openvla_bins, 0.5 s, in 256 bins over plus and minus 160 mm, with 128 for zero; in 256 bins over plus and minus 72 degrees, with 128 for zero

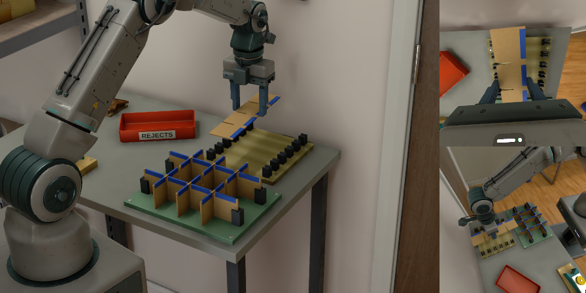R 69 -90 1707, 4 87 49, 86 22 -45, 59. Base. Camera 869, -4 -87 -49

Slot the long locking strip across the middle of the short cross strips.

118 153 84 128 129 128 131 128 128 128
